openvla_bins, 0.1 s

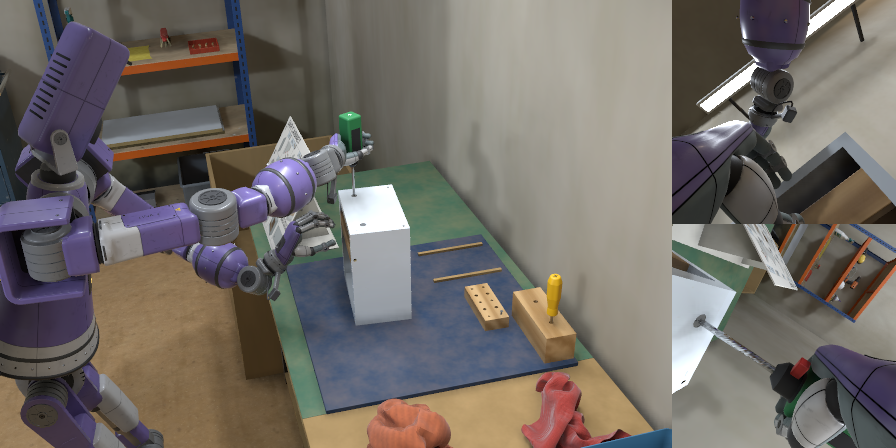R 83 -187 1887, 88 -20 42, -47 -36 81, 0, tips 15 45 120, 20 59 121, 4 48 123, -12 57 121. L -15 24 1865, 97 -17 17, 6 87 49, 36, tips 15 -21 124, 21 -72 125, 4 -72 125, -12 -73 122. Base. Camera 1999, -6 -87 -49

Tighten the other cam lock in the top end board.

128 128 128 128 128 128 0 128 128 128 128 128 128 128 128 128 128 128 128 128 128 128 128 128 128 96 128 128 128 128 128 128 128 128 128 128 128 128 128 128 128
